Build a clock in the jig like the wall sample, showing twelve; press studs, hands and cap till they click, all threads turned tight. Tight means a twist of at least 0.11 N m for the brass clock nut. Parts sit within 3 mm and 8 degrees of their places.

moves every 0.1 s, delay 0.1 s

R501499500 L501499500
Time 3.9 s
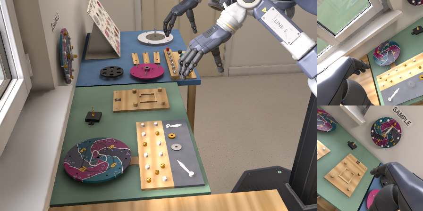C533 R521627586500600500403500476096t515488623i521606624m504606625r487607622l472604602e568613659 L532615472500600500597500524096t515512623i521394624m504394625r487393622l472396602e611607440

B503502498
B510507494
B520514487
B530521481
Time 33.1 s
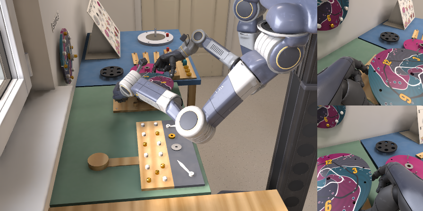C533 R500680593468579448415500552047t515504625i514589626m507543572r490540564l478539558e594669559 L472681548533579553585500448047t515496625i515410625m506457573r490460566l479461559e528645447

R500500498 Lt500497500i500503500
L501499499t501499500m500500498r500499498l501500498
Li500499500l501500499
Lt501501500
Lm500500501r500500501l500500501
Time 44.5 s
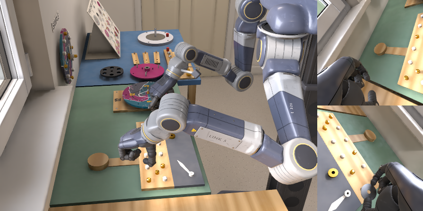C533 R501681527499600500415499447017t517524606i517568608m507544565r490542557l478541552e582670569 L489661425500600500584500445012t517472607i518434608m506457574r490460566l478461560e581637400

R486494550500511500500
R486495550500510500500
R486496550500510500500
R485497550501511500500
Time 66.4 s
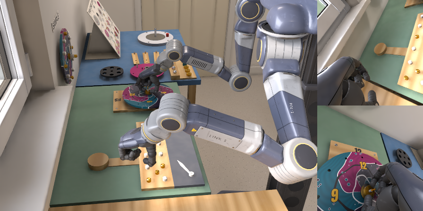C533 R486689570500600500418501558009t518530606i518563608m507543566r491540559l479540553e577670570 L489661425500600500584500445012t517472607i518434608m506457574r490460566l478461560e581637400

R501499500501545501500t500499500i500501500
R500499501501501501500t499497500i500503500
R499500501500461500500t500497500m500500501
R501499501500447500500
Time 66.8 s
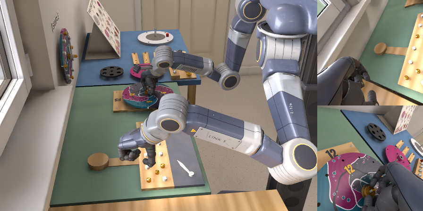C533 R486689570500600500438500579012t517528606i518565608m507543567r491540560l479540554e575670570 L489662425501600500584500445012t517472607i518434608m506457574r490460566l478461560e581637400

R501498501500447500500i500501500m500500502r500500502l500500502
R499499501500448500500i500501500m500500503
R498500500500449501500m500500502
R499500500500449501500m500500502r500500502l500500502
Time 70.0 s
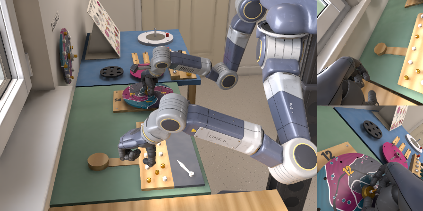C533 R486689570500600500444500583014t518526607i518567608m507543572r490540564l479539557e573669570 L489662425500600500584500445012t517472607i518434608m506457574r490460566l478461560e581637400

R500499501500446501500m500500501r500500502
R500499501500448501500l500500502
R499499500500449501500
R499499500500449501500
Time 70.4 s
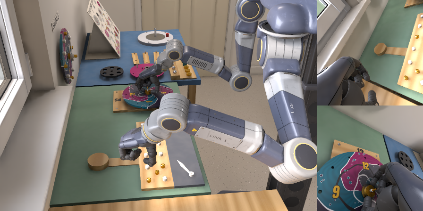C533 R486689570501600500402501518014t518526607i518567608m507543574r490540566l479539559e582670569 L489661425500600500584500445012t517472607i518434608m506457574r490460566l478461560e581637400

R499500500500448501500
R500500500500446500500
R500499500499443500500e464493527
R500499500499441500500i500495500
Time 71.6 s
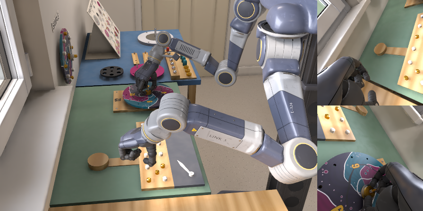C533 R486689570501600500416501446009t517529606i518563608m507543571r490541563l479539558e576670573 L490661425500600500584500445012t517472607i518434608m506457574r490460566l478461560e581637400

R501499501500554501500t501507497m500500497
R502499500501552501500m500500497r500500497l500500498
R502499500501551501500m500500497l500500498
R501500500500551500500m500500497r499500497l500500498
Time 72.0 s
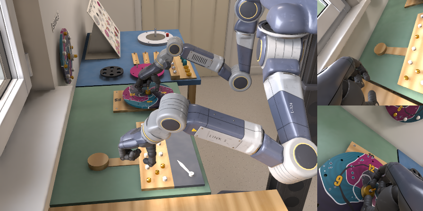C533 R486689570500600500402500521009t518529607i518563608m507543568r491540560l479539555e583670569 L489661425500600500584500445012t517472607i518434608m506457574r490460566l478461560e581637400

R501500500500552500500t500505498i501493497r500500498
R501500500501556500500t500501499i500498499m500500501r500500501l500500501
R501499500501548500500t500499500i500501500m500500502
R500499501501506500500t500497500i500503500
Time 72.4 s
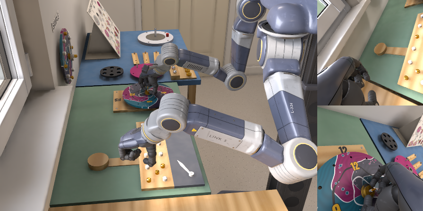C533 R487689570500600499446500584009t518529607i518564608m507543566r491540559l479539554e569669570 L489661425500600500584500445012t517472607i518434608m506457574r490460566l478461560e581637400

R499499501500464500500t500497500i500503500
R501499501500447500500
R501499501500446500500i500502500m500500502r500500502l500500501
R499500501500448501500t500501500m500500504l500500502
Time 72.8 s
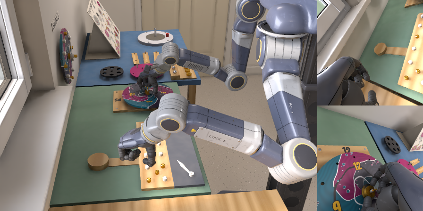C533 R486689570501600500413501550014t518526607i518567609m507543567r491540560l479539555e581670570 L490661425500600500584500445012t517472607i518434608m506457574r490460566l478461560e581637400

R498500500500449501500i499500499r500500502
R499500500500449501500m500500503r500500502l500500502
R500499500500447501500m500500503r500500502
R500499500500445500500r500500502l500500502e470497521
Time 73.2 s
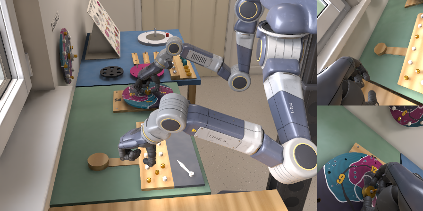C533 R486689570500600500403500476013t518527607i517567608m507543572r491540563l478539557e578670571 L489661425500600500584500445012t517472607i518434608m506457574r490460566l478461560e581637400

R500499500500443500500t499500500r500500502
R501500500500441500500i500495500m499500501r499500502l501500502
R501499499500439500500i501495500
R501499500499454500500i501495500
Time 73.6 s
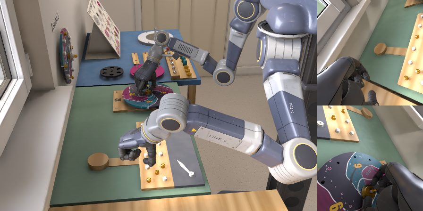C533 R485689570499600501455500411012t517527607i517565608m506543574r490540565l479539559e561665583 L489661425500600500584500445012t517472607i518434608m506457574r490460566l478461560e581637400

R501499500499499500500i500499500
R502500500500540499500t500504498i500497498m500501499r500500499l500500499
R503500501500558500500t501507497i501495497m501500497r500500497l500500497
R502499501500560500500t501508497i501493496l501500497
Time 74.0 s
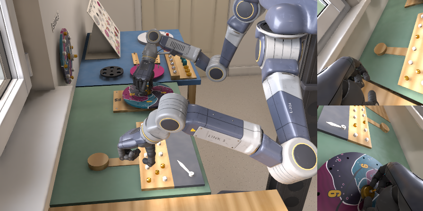C533 R485689570500600500444500417010t517528606i518563608m506543573r490540565l479539559e569668578 L489661425500600500584500445012t517472607i518434608m506457574r490460566l478461560e581637400

R501499501500558500500m500500497r500500497
R501499501500556500500t501507497i501491496m500500497r500500497l501501497
R502499501501553501500m500500497
R502499501501551501500t501507497m500500497r500500497l500500498
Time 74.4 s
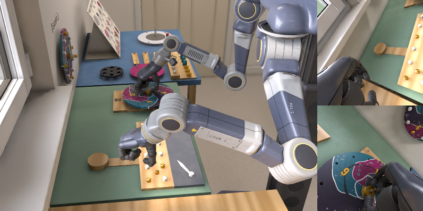C533 R486689570501600500401501487009t517529606i518564608m506543569r490540561l479539555e582670569 L489661425500600500584500445012t517472607i518434608m506457574r490460566l478461560e581637400

R501499501500551501500m500500497r500501497l500500498
R501500500500552500500
R501500500501554500500t500504499i501495498r500500499
R501500500501557500500t500501500i500499500m500500501r500499501l500500501
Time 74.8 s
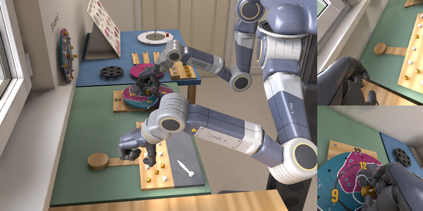C533 R486689570500600499419501559009t518529606i518563608m507543566r490541558l479540553e576670570 L489661425500600500584500445012t517472607i518434608m506457574r490460566l478461560e581637400

R500499500501541501500t500499500i500501500
R500499501501496500500t500497500i500503500r500500501
R500500501500459500500m500500501r500500501
R501499501500447500500t500498500
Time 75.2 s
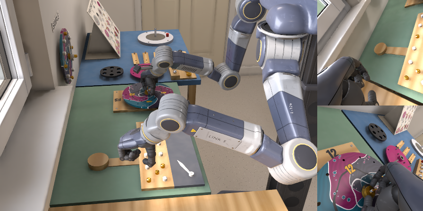C533 R486690570500600500437500577012t518527607i518565608m506543567r490540560l478540554e575670570 L489662425501600500584500445012t517472607i518434608m506457574r490460566l478461560e581637400

R500498501500447500500t499500500m500500502r500500502l501500502
R499499501500448501500m500500503
R499500500500449501500r500500502
R500500500500449501500m500500503r500500502l500500502
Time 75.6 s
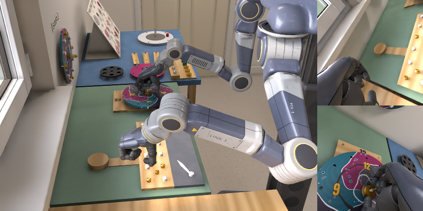C533 R486689570500600500401500510013t517527607i518567608m506543570r490540562l479540556e582670569 L489661425500600500584500445012t517472607i518434608m506457574r490460566l478461560e581637400

R500500500500447500500m500500503r500500502
R500499500500444500500m500500503r500500502l500500502e469495523
R500499499499442500500r500500502l500500502
R500500500499440500500t500505500i500495500m500500502r500500502
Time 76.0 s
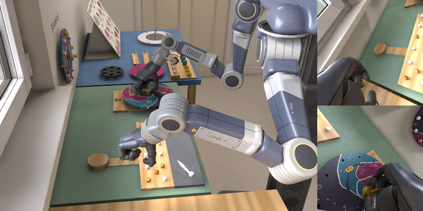C533 R486689570500600501423500436013t517527607i518567608m506543573r490540564l479539558e570668577 L489661425500600500584500445012t517472607i518434608m506457574r490460566l478461560e581637400

R501499499500439500500
R501498500500451500500t500500499i500495500
R501499499499475500500t500501498i500498498
Rt501504498i501496497m500500497r500501498l501500498
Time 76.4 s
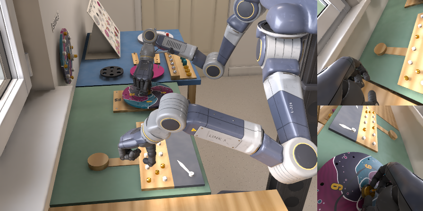C533 R485689570500600500490500401010t517528606i518563609m506543574r490540566l478539559e555662586 L489661425500600500584500445012t517472607i518434608m506457574r490460566l478461560e581637400

Rt501508497i501494496r500500497
Rm500500497l501500497
Rt501508497i502492497m500500497r500500497
R501500500500511500500m500500497r500500497l500500498
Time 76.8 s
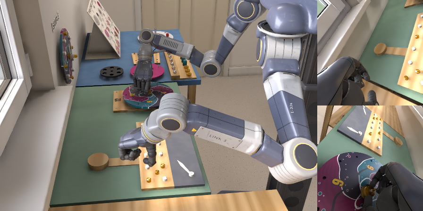C533 R485689569500600500491500400009t517529606i518563607m507543571r490540563l479540556e555662586 L489661425500600500584500445012t517472607i518434608m506457574r490460566l478461560e581637400

R501500501501534500500i501492497m500500497r500500497l500500498
R501501501500553500500m500500497r500500497l500500498
R502501501500560500500
R502501501500560500500m500500497r500501498l500501498
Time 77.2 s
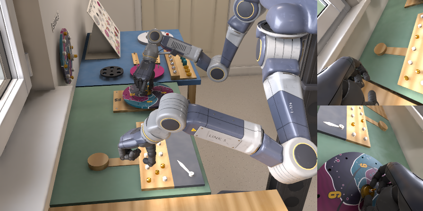C533 R485689570500600500440500420009t518529606i518563608m507543567r491540559l479540554e569668577 L489661425500600500584500445012t517472607i518434608m506457574r490460566l478461560e581637400

R501501501500557500500
R501501501500555500500
R502501501500553501500m500501498r499501499l500501499
R502501501500551501500
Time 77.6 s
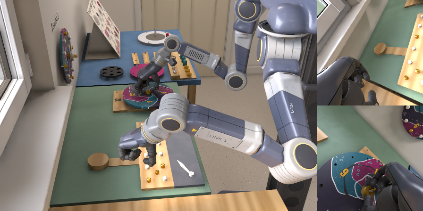C533 R486689570501600500400501491009t517530607i518563608m507543565r491541558l479541552e582670569 L489661425500600500584500445012t517472607i518434608m506457574r490460566l478461560e581637400

R501501501500551500500
R501501501501552500500m500501499r500501499l500501499
R501501501501555500500t500504498i501496498
R501501501500558500500t499500500i500499500m500500501r500500501l500499500
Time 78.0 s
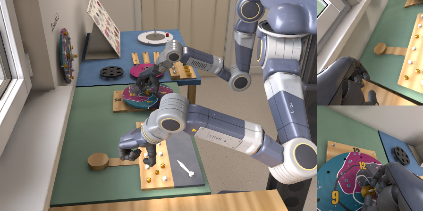C533 R486689570500600500422500562009t518530606i518563608m507545563r490542557l478542551e575670571 L489661425500600500584500445012t517472607i518434608m506457574r490460566l478461560e581637400

R501500501501533501500t500498500i500501500m500499501r500499501l500499501
R500500501501486500500t500496501i499503500
R501500501500455499500
R501499502500447500500t500498500i500502500
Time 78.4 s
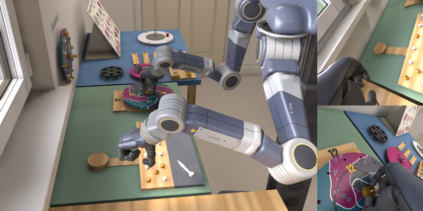C533 R486690570501600500433500575013t517527607i517566608m507544564r490541558l478541552e576670571 L489662425501600500584500445012t517472607i518434608m506457574r490460566l478461560e581637400

R500499501500447501500t500500499i500501500
R499499500500448501500
R499499501499449501500t500501500m500500501r500500501
R499499501499449501500m500499505r500499504l500500502
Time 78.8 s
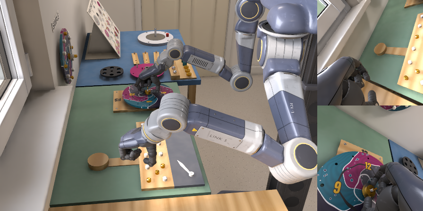C533 R486690570501600500400501506014t517526606i517567608m507544564r490541558l478541552e582670569 L489661425500600500584500445012t517472607i518434608m506457574r490460566l478461560e581637400

R500499500500447501500m500500506l501497503
R500499500500444500500m500500506r500499503l501498504e467495525
R500499500500441500500t500501500i500499500m500500506r500500505l501499506
R501500500500440500500t500505500i500495500
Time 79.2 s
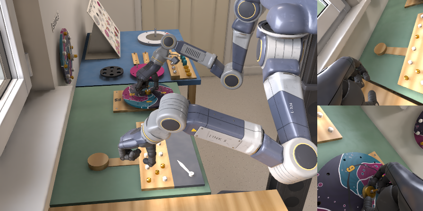C533 R485689570500600501426501432014t517527607i517567608m507543571r490540562l478539556e569668578 L489661425500600500584500445012t517472607i518434608m506457574r490460566l478461560e581637400

R501499499499440500500
R501499500499471500500t500500499i501495500
R501499500500519500500t500500499i500498499
R502500501500550500500t500503498i501496497m500500498r500501499l500500498
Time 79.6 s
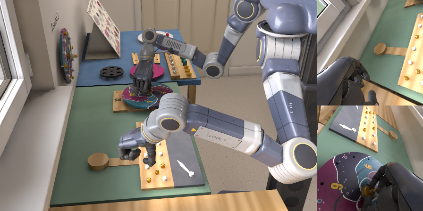C533 R485689570500600500473500404010t517528607i518563609m507543574r490540566l479539560e561665583 L489661425500600500584500445012t517472607i518434608m506457574r490460566l478461560e581637400

R502499502500559500500t501508497i501494496m500500497r500500497
R502499502500559500500i501493496m500500497l501500497
R501500501500557500500t501508497i501491496m500500497r500500497
R501500501500554501500i502491496m500500497r500500497l501501497
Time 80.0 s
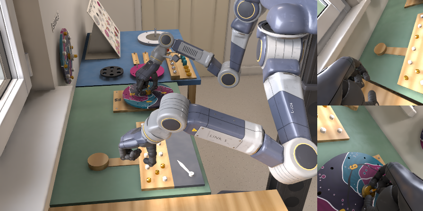C533 R486689570501600500410500457009t518529606i518564608m507543571r490540563l479539557e578670572 L489661425500600500584500445012t517472607i518434608m506457574r490460566l478461560e581637400

R501500501501552501500m500500497r500500497
R502500501501551500500m500500497r500500497l500500498
R502500501500551500500m500500497r500501497l500500498
R501500501500552500500t500506497i501492496r500500498
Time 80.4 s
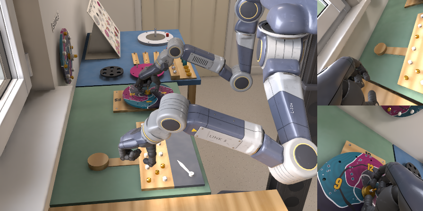C533 R486689570500600500405500532009t518530606i518564608m507543567r490540560l479540554e581670570 L489661425500600500584500445012t517472607i518434608m506457574r490460566l478461560e581637400

R501500501500554500500t500503499i500496498m500500499r500500499
R501500500501556500500t500499500i500501500m500500502r500500502l500500501
R501499501501524500500t500498500i500502500r500500502
R500499501500477500500t500497501i500503500
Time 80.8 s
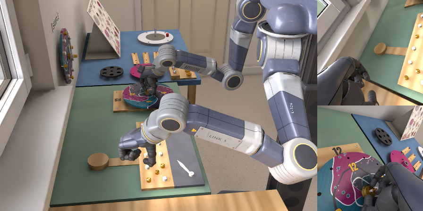C533 R486689570500600501453499588010t518529606i518564608m507543567r490540559l479540554e569669571 L489661425500600500584500445012t517472607i518434608m506457574r490460566l478461560e581637400

R501500501499451500500t500498500
R501500501499446500500
R500499501500447500500i500501500m500500502r500500502l500500502
R499499500500448501500
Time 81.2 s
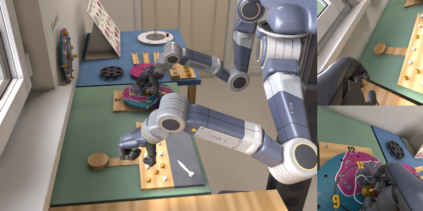C533 R487690570501600500408501540013t518527606i518567608m507543568r491540560l479540554e582670570 L490661425500600500584500445012t517472607i518434608m506457574r490460566l478461560e581637400

R498500500500449501500m500500502
R499500500499448501500m500500503r500500502l500500502
R500499500499446501500m500500503
R500499500500444501500r500500502e467494526
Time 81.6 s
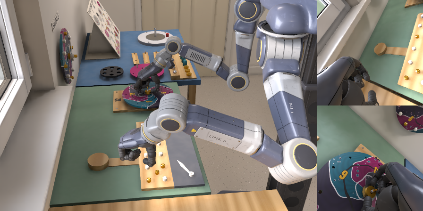C533 R486690570500600500406500465014t518527606i518567608m507543571r491540563l478540557e576670572 L489661425500600500584500445012t517472607i518434608m506457574r490460566l478461560e581637400

R500499500500441500500t500503500i500497500m500500503r500500503l501499502
R501499500500440500500t500501500i500495500
R501499499499443500500i500495500
R501500500499480499500t499500500i500495500
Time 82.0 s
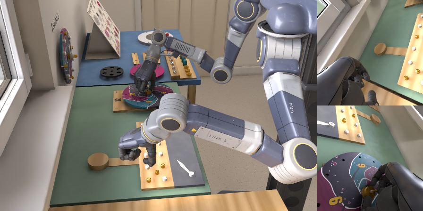C533 R485689570499600501467500406011t518527607i518564608m507543574r491540566l479539559e559664585 L489661425500600500584500445012t517472607i518434608m506457574r490460566l478461560e581637400

R501500501500527499500t499501499i500499499
R502500501500553500500t500504499i501497498m500500498r499500499l500500499
R502499502500560501500t501507497i501494496m500500497r500500497l500500497
R502499502500559500500t501508497i501492496m500500497
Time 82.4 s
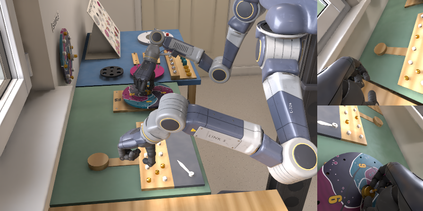C533 R485690570500600500433500426010t517528606i518563608m507543573r490540565l479539559e572669576 L489661425500600500584500445012t517472607i518434608m506457574r490460566l478461560e581637400

R502500501500556500500t501508497i501491496m500500497r500500497
R501500501501554500500m500500497r500500497l501501498
R501500501501552500500m500500497l501501498
R501500501500551501500m500500497r500500497l501501498
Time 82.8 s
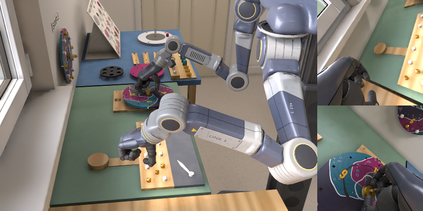C533 R486689570501600500401501489009t518529606i518563608m507543570r490540562l479539556e581670570 L489661425500600500584500445012t517472607i518434608m506457574r490460566l478461560e581637400

R502500501500551501500m500500497r500500497l500500498
R502500501501552500500t500505498i501492497l500500498
R501500501501555500500t500502499i501497499m500500501r500500501l500500501
R501500501500555500500t500499500i500501500
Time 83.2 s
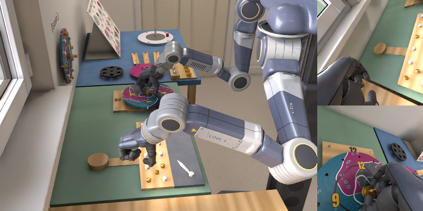C533 R486690570500600500428500569009t518530606i518563609m507543566r491540559l479540553e573669571 L489661425500600500584500445012t517472607i518434608m506457574r490460566l478461560e581637400

R501499500500537501500t500497501i500502500
R501499501500515500500t499496501i499503500
Rt500497500
Rt500499499
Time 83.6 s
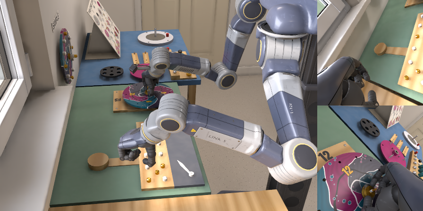C533 R486689570500600500464499593013t517526607i517566609m507543568r491540561l479540555e565668570 L489661425500600500584500445012t517472607i518434608m506457574r490460566l478461560e581637400

R501500500500497500500t500501499i500501499m500500502r500500502l500500502
R500500500500477500500m500500504
R500501501499455500500m500500505l500500503
R501500501499446500500r500500502
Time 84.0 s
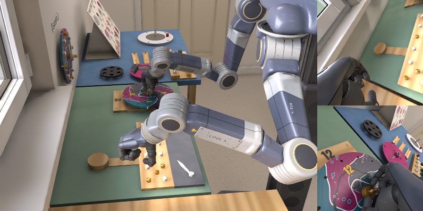C533 R486690570500600500444500583013t518527606i517567608m507543571r491540562l479540556e573669571 L489661425500600500584500445012t517472607i518434608m506457574r490460566l478461560e581637400

R500499501500446500500l500500502
R499499501500447501500r500500502
R499499501500449501500m500500501r499500502l500499501
R499499500500449501500
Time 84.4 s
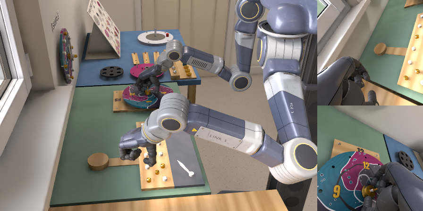C533 R486690570501600500402501518013t518527606i517567608m507543573r491540564l479540559e582670569 L489661425500600500584500445012t517472607i518434608m506457574r490460566l478461560e581637400

R499499500499447501500
R500499500499446501500
R500499500500443501500e466493528
R500500500500441500500t500504500i501496500
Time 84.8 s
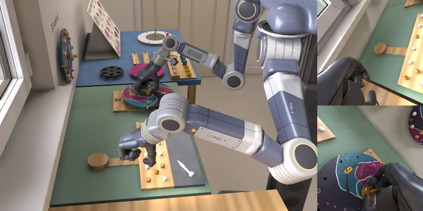C533 R486690570500600500418500443013t518527606i517567608m507543574r490540566l478539559e572669576 L489661425500600500584500445012t517472607i518434608m506457574r490460566l478461560e581637400

R501500501500440500500t499500500i501495500
R501499500499448500500
R501499500499490499500i500495500
R501500501500534499500t500502499i500498499
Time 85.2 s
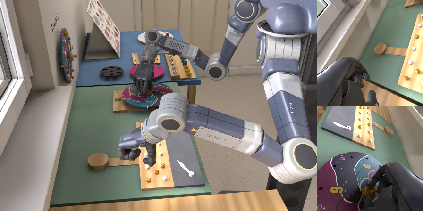C533 R485689570499600500478500402011t517527606i518563608m507543574r490540566l478539559e559664585 L489661425500600500584500445012t517472607i518434608m506457574r490460566l478461560e581637400

R503500501500556500500t501505499i501496498m500500498r500501498l501500498
R503499502500560500500t501508497i501494496m500500497r500500497
R502499502500558500500m500500497l501501497
R501500501501555500500t501507498i501491496m500500497r500500497
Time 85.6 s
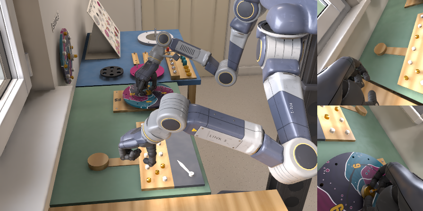C533 R486690570500600500416500446009t517529606i518563608m507543572r490540563l479539557e576670573 L490661425500600500584500445012t517472607i518434608m506457574r490460566l478461560e581637400

R501500501501553501500m500500497r500500497l501500498
R502500501500552501500m500500497l500500498
R502500501500551500500t501507497m500500497r500500497l500500498
R502500501501550500500
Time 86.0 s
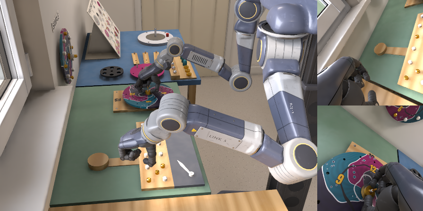C533 R486690570500600499402500521009t517530606i518563608m507543568r490540560l479540555e582670570 L489661425500600500584500445012t517472607i518434608m506457574r490460566l478461560e581637400

R501500501501550500500t500505498i501493497m500500498l500500499
R501500500500554500500t500502499i500498499m500500501r500500501
R501500500500554501500t500499500i500501500l500500501
R501499501500535501500t500497500i500502500
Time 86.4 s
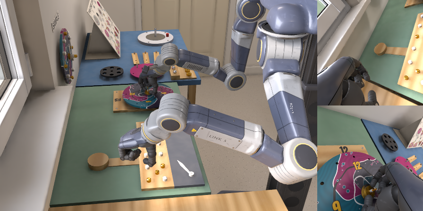C533 R487690570500600500445500584009t517530606i518564608m507543567r490540559l478540554e568669571 L489661425500600500584500445012t517472607i518434608m506457574r490460566l478461560e581637400

R501499501500513500500t500496500i499503500
Ri500502500
hold
R501500501500496500500t501501500m500500503r500500502l501500502
